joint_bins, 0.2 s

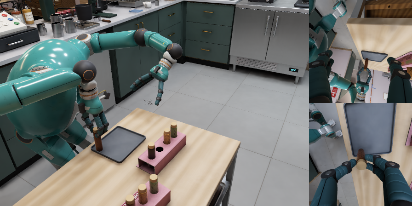R joints 130 120 -83 131 -68 96 -111, 346 -378 933, 0 0 -100, 87 -48 0, 19, tips 0 -18 145, 12 18 146, -12 18 146. L joints 123 37 -78 67 -36 81 23, 482 -101 937, -51 -53 -67, 81 -57 -17, 126, tips 0 75 145, 12 -74 147, -12 -74 147. Torso joints 344. Base. Camera 671 -1083 1491, -13 85 -52, 99 13 -3

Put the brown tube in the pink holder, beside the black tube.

131 127 135 124 133 136 129 3 128 135 125 128 122 126 128 122 126 128 128 128 128 128 128 128 255 128 128 128 128 128 128 128 128 128 128 128 128 128
